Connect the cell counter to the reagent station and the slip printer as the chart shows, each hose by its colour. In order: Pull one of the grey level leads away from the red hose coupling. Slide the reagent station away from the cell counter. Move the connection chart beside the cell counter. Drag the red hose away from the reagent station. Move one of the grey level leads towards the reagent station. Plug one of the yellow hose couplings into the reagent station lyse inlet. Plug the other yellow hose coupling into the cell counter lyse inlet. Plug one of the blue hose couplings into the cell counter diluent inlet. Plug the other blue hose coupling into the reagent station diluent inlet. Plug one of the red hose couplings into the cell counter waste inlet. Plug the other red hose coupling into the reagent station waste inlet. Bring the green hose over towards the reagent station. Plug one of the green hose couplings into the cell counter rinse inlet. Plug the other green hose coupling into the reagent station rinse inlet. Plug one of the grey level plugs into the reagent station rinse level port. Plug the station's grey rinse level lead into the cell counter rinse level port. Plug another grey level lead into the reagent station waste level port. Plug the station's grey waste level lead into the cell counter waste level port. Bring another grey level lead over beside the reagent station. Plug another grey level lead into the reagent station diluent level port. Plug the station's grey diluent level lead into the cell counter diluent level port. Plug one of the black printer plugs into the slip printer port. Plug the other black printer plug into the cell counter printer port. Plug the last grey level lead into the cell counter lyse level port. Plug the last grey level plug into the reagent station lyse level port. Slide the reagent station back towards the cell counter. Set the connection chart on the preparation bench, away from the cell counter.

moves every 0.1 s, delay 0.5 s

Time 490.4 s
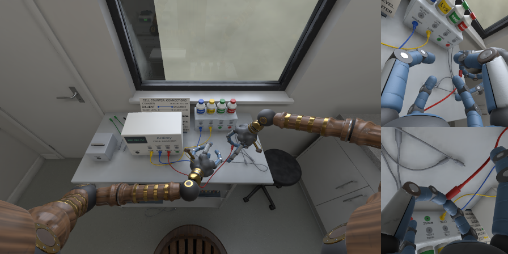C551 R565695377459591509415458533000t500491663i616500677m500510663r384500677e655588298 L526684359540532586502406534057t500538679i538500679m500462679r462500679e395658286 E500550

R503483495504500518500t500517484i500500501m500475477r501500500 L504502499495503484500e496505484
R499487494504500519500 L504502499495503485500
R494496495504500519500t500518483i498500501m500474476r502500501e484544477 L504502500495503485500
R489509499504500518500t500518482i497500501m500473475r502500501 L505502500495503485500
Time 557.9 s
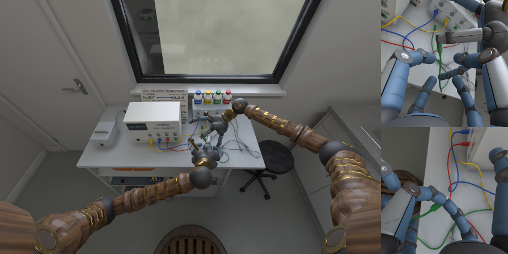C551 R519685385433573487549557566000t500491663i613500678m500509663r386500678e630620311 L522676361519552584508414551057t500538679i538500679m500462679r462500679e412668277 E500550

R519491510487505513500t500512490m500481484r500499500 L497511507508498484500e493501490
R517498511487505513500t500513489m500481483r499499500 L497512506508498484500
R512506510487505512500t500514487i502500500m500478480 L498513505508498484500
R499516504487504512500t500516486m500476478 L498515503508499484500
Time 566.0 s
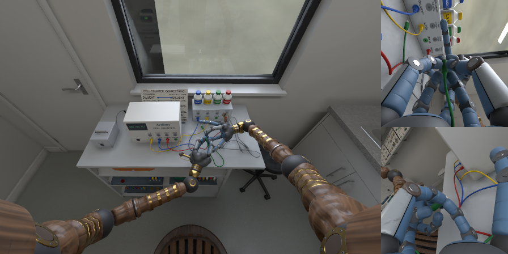C551 R523696393403513481512599509000t500491664i615500677m500509664r386500677e604641312 L524697384534496594438424519015t500517680i518500680m500482680r483500679e413671268 E500550

Lt500491496i487500494m500510495r511500494
Lt500492496m500510495
Rt500510491m500484487
Rt500512489m500481484r499500500 Lt500491495i487501492m500512493r512501493
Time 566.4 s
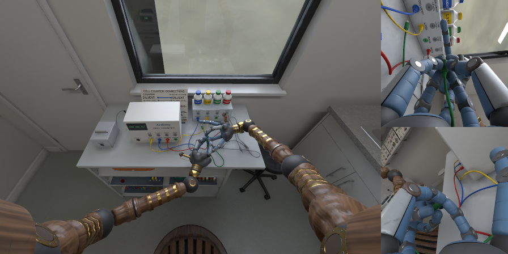C551 R523696393403513481512599509000t500491664i615500677m500509664r386500677e604641312 L524696384533496594438424519011t500516679i517500679m500485679r485500679e413671268 E500550

Rt500514488m500479482 Li485501491m500514492r513501492
Rt500516486m500476479 Lt500489494i484501490m500515491r515501491
Rt500514488i503500498m500479481r496500498 Li484501491
Rt500506493i515500492m500489489r485500492
Rt500496498i517500490m500502497r483500491
Rt500493499i523500486m500507499r478500486
Rt500492500i519500486m500508500r478499484
Rt500495501i514500490m501508502 Lt500491495i486502493m500511494r512500494
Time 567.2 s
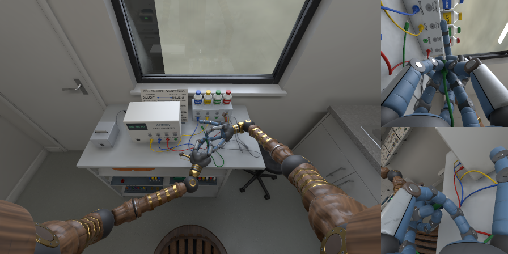C551 R523696393403513481512599509000t500491664i615500677m500509664r385500677e605641312 L524696384533496594438423519010t500515679i516500679m500485679r486500679e413671268 E500550

Rm500504501 Lt500492496i488502494m500509496r509499495
Rm500500501r498500498
R499499499
R499499501
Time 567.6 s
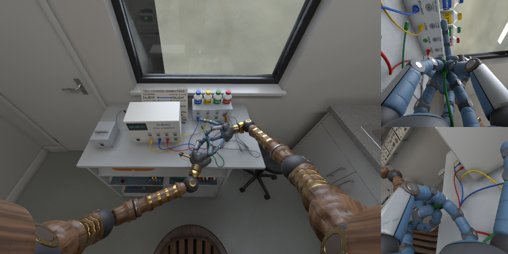C551 R523696393403513481512599509006t500486662i636500665m500512661r366500666e604641312 L524697384533496594438424519009t500515679i516500679m500486678r486500678e413671268 E500550

R500498503
R501498506
R507497507
R516496506r501500501
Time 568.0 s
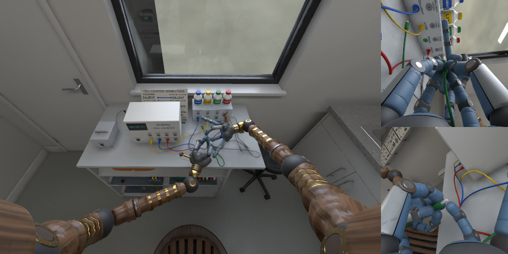C551 R523696393403513481512599509014t500483663i646500658m500517663r354500657e604641312 L524697384534496594438424519010t500515679i516500679m500486679r486500679e413671268 E500550

R513490507501500497500 L493499499500499503500
R499481512502500491500 L483500499500498509500
R486476515503500486500e518479508 L475500499500498514500
R477477513503500484500e517476511 L472500500499497517500
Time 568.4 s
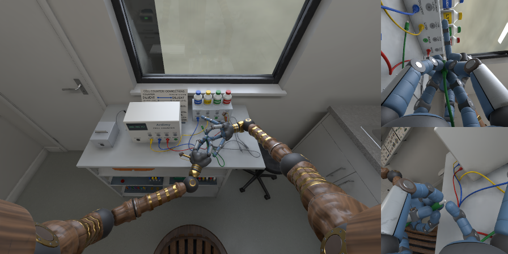C551 R524696395403513481512599509013t500483663i646500658m500516663r353500657e602639315 L524697384534496594438424519010t500515679i516500679m500486679r486500679e413671268 E500550

R473480511504500483500 L473500500499497518500t500492495i487503493m501510494r510500495
R474481510504500483500 L476500500499497518500t500491495i486503492m501512493r511500494
R476482509504500483500 L477500500499498518500t500490494i484503491m500513492r513500493
R476484508504500483500 L479500500499498519500t500489494i483503490m500513492
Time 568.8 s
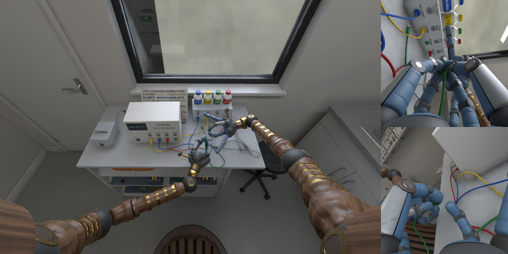C551 R526691400404522482520597511013t500483663i646500658m500516663r354500658e607634317 L519697384532500595445418518010t500515679i516500679m500485679r486500678e407670268 E500550

R476484508503500483500 L479499500498498519500
R476484508503500483500e491463526 L480499500498498518500e488491507
R477485507504500483500e487461526 L479500500498499518500m500513493e488491507
R477486506504500483500e482462526 L479500500498499519500
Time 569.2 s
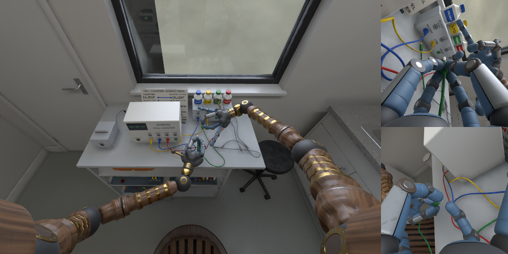C551 R516683405413546483544589516013t500483663i646500658m500516663r354500658e613622323 L509697384527509596469407518010t500515679i516500679m500486678r486500678e398666270 E500550

R477486507503499483500e474461527 L480500500498499519500
R477485507503499483500 L481501500498500518500
R476485508503500483500 L480502500497500518500
R475486507503500483500 L480502500497500518500
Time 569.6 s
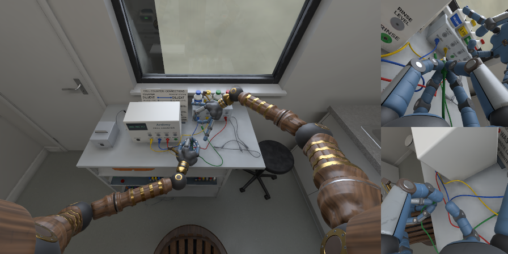C551 R506678409428568485565573520013t500483663i646500658m500516663r354500658e610607333 L499698384521519596496402520009t500515679i516500679m500486678r487500678e392662273 E500550

R475486507504499483500 L480503500497500519500
R475486508504499483500 L479505500496501519500
R473486509503499483500e441472515 L480507500496501518500e493488513
R471486509503499483500e434476511 L480511501496501518500e495490512
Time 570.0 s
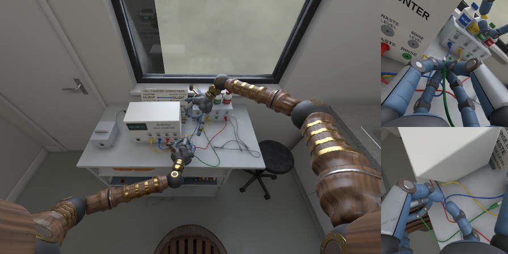C551 R497672413448584488581554523013t500483663i646500658m500516663r354500658e598590344 L490699384514527595523406523009t500515679i516500679m500486678r487500678e386656278 E500550

R469488510504499483500e427483506 L484518501496501517500e500493513
R466493511504500484500e419495500 L490526501496501516500e507497513
R473502508503500488500e432509496 L496530501497501512500i484500491m500514492r514500492e511502510
R488513502501500494500e462518495 L499528501e511505504
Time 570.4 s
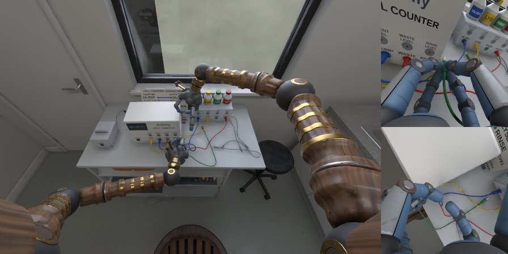C551 R487667417471595492592531526013t500483663i646500658m500516663r354500658e577577351 L481701385506535594549417527009t500515679i516500679m500486678r487500678e382651284 E500550

R501516499501500498500 L501519500e508505500
L503508499e504503500
Lt500491495i486500492m500512493r512500493
Lt500492496i489500494m500510495r510500495
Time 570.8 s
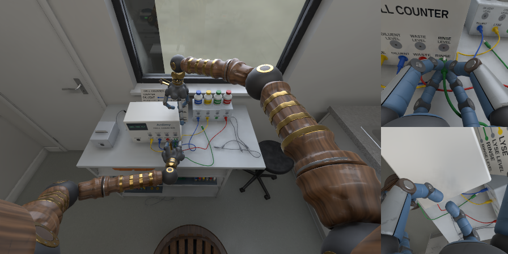C551 R474664422494600496596507528013t500483663i646500658m500516663r354500658e548573352 L475711385499541591568434531009t500515679i516500679m500486678r487500678e384649289 E500550

hold
hold
R502500498
R504500498 L503499499500500501500
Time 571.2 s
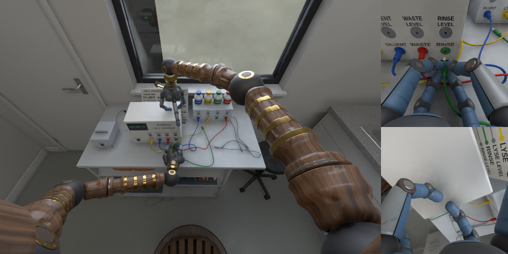C551 R473668423498600497596503528013t500483663i646500658m500516663r354500658e546576351 L475719386498541591570435531009t500515679i516500679m500486678r487500678e386651288 E500550

hold
hold
hold
hold
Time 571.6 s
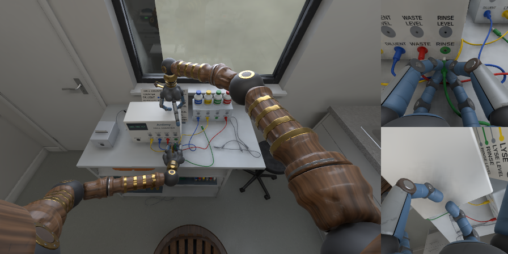C551 R472668423498600497596503528013t500483663i646500658m500516663r354500658e546576351 L475718386498541591570435531010t500515679i516499679m500486679r486500679e386650288 E500550

R501505498 L501498502501500500500
R501510498 L501497505503500500500
R502510499 L501497507504501500500
R501507499500500500500 L501497507504501500500
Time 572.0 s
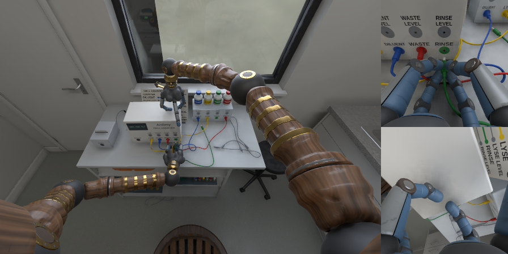C551 R473669423497600497596503528013t500483663i646500658m500516663r354500658e547576351 L475718386498542591570436531010t500515679i516499679m500486679r486500679e386651289 E500550

R501509498t500500501m501502502 L500498506
R501512498t500499501m501501502 L500500505t500491495i487501493m500512493r512500493
R501514498t500503499i496500503m501496498r504500503 L500501505t500490494i485501491m500513492r513500492
R502516498t500507496i493500506m501490494r508500506 L501502506t500489494i484501491m500515492r515500492
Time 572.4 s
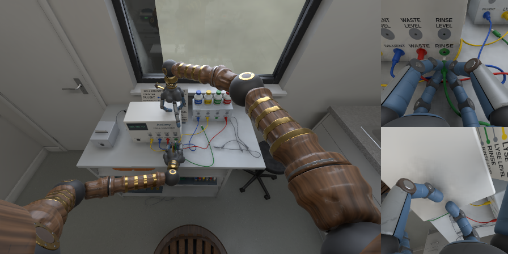C551 R473671423498600497596503528012t500483662i646500658m499515662r354500658e546578351 L475718387498539592570435529010t500515679i516499679m500486679r486500679e387651289 E500550

R502515498t500511494i492500506m501484489r508500506 L501502506
Rt500508496i492500506m500486490r508500506 L501500506
Rt500505499i492500506m501490494r508500506 Lt500491495i486501493m500512493r512500493
Rt500503500i492500505m501492496r508500505 Lt500490495i485501492m500514492r514500492
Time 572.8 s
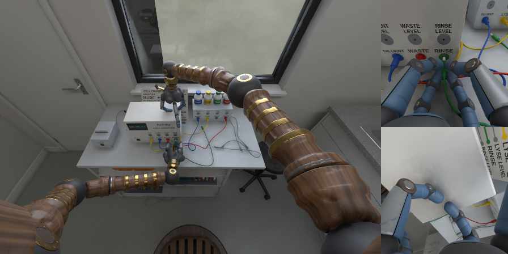C551 R473672424497600497596503528008t500485660i646500658m499513659r354500658e545579352 L475718391498537593570434527010t500515679i516499679m500486679r486500679e387651291 E500550

Rt500502502i492500505m501495499r508500505 Lt500489494i484501491r515500491
Rt500500503i492500505m501497500r508500505
Rt500499504i492500505m501499502r508500505
Rt500498504i492500505m501500502r508500504 L500499504
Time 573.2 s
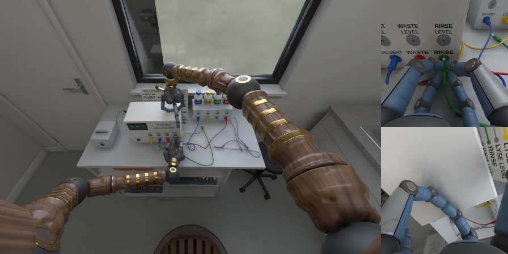C551 R473673424498600498596503528000t500491654i637500665m499506654r364500665e544580351 L475718393498537593570434527009t500515679i515499679m500486679r486500679e388651292 E500550

Ri491500504m501501503r509500504 L500499506
Rt500497505i493500503m501502504r508500504 L499499507
Ri494500502 L499499508
hold
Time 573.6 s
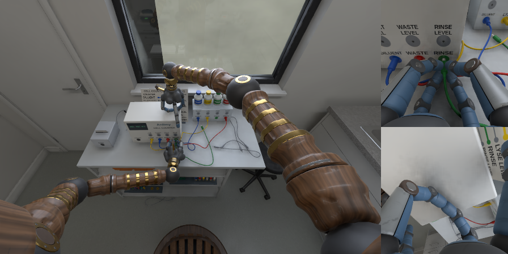C551 R473673424498600498596503528000t500491655i627500671m499506654r373500671e544580352 L475718393498537593570434527009t500515679i515499679m499486678r487500678e388651292 E500550

Rm501503504 L499499505
hold
hold
Lt500482489i473502483m501526483r526500483
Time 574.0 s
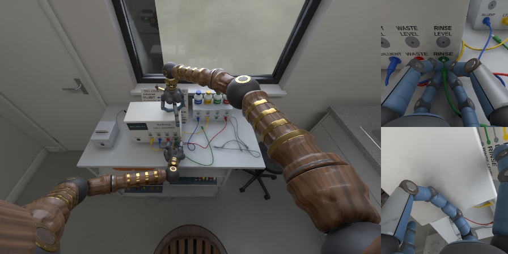C551 R473673424497600498596503528000t500491655i618500676m499506654r383500676e544580352 L475718394498537593570434527009t500514679i515499679m499486678r486500678e388651293 E500550

Lt500471480i459502468m501540468r540500468
Rm501502504 L499499509t500467475i454502460m501545460r545500460
L499500513m501545460
L498500516
L497500518
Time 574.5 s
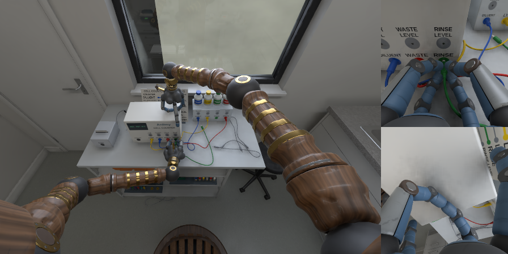C551 R473673425497600498596503528000t500491654i615500677m499506654r385500677e544580352 L475718395498537593570434527008t500514678i515498679m499486678r487500678e388650293 E500550

L497500517
L497500514
hold
hold
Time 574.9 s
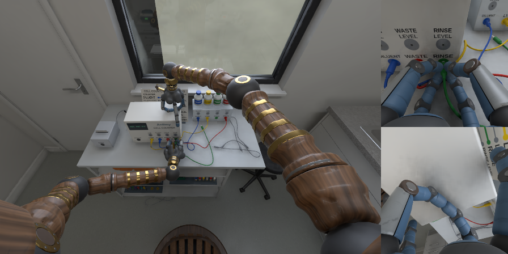C550 R473673425497600498596503528000t500491655i615500677m500506654r385500677e544580352 L476718396499537593570434527006t500511677i513496677m498486678r487500678e389650294 E500550

L497500509e502501499
L498500506
L498500503
L499500499
L500500497
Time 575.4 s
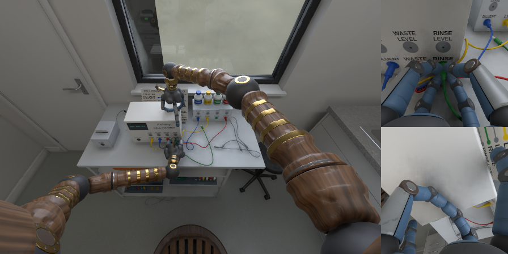C550 R473673425497600498596503528000t500491655i615500677m500506654r385500677e544580352 L475718398499537593570434527006t500510676i513494677m496485678r487500678e389650295 E500550

L500500494
hold
Rm501501503
Rt500498504
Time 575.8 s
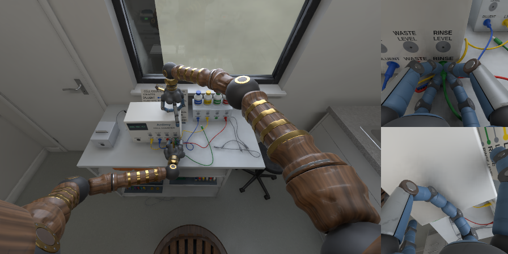C551 R472673424497600497596503528000t500491655i615500677m499506654r385500677e544580352 L475718397499536593570434527006t500511676i513494677m496485678r487501678e389651293 E500550

hold
R502509498i501500500r499500500 Lt500471478i457504463m504545461r544499462
R502500498t500495505i508500497m501505505r492500496 Lt500483486i470504476m504532474r530499475
R502487497t500490507i519500490m501512507r480500489 L500499494t500507497i499504494m504502493r501499493
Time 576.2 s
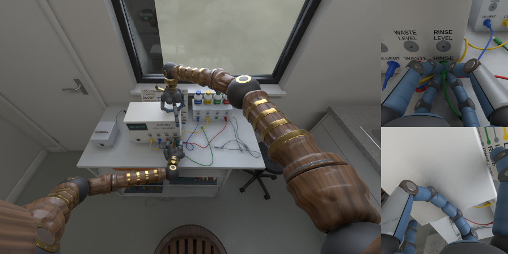C551 R472673424497600498596503528000t500491655i615500677m499506654r385500677e544580351 L475718396499536593570434527006t500511677i513495677m496485678r487501678e388651292 E500550

R503468497500499500500t500487507i523500486m500516508r477500486 Lt500524501i522504501m504480500r478499500
R507453496500497500500i520500487m500513505r480500487e510474503 Lt500526503i526504502m504474502r474497502
R520457492500495500500i514500489r486500489 L501495494t500522504i527503504m503472504r472497504
R533473489500494500500i508500493 L501496496t500508501i512501502m502478502r484499502
R542497490500494500500 L501495489t500501500i503500501m502485501r494500501
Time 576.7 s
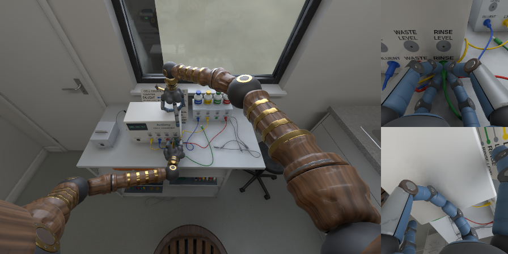C551 R473671423498600497596503528004t500486659i623500674m500510658r377500674e546578350 L475718395499536593570434527008t500514676i514496676m497486677r486502677e388651291 E500550

R545516490500493500500i503500497m500501500r496500496e541506499 L501493479t500498500i498500500r501501500
R544526489500492500500i503500497e537509498 L501488466m501494501r504500500
R542527488500492500500i503500497e535511496 L501481457m500498501r504500500
R540529487500492500500i503500497r497500497e533514494 L501473456m499505501
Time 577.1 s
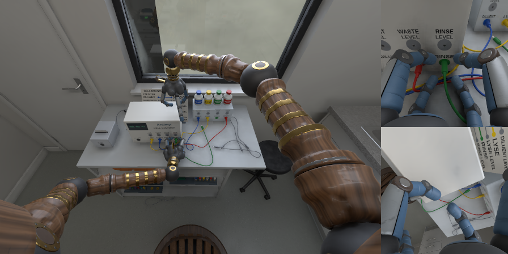C551 R481655421498600498594502534025t500477663i642500661m500522663r357500660e559568353 L475716394499536593570434527059t500540679i540500678m500461678r459499679e388650291 E500550

R540531488500492500500i506500495e531518493 L501468461m499509500
R540533490500492499500e526517493 L495462473498500500500m499509500
R537535491500492500500r497500497 L488456485495500500500
R534537492500492500500 L481453494493500500500e474476501
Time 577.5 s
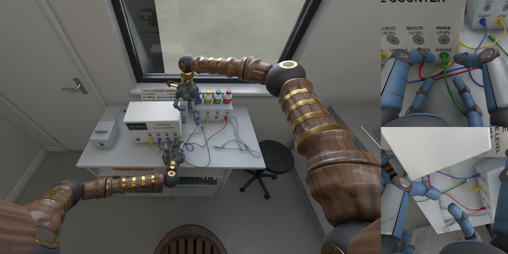C551 R499665417499600499589502545026t500477663i640500663m500523663r358500661e578570351 L475712380499537593570434527066t500538679i538500679m501452679r461500679e382650286 E500550

R529540491501493499500r497500497 L477455499490500500500e473474501
R524542492501494499500r497500497 L475455502489500500500m500501500e473470503
R518542494500495500500r497500497 L475457503490500500500e475469504
R511535497500497500500r497500497 L480466502493500500500e481475503
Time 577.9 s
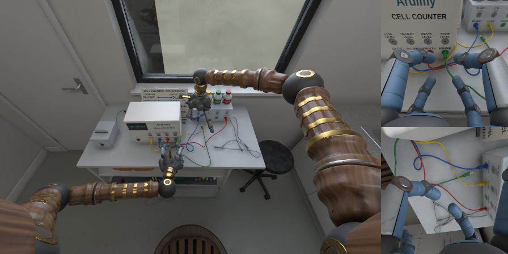C551 R516679413499600499583501556026t500477663i645500659m500523663r359500662e592576348 L472695368499540592570435529057t500538679i538500679m500461679r462500679e373644284 E500550

R504525498r497500497 L487477501496500500500e488483502
R501513499 L494488500e495493501
R501503498501500500500r495500496 L499496499500500501500e499499501
hold
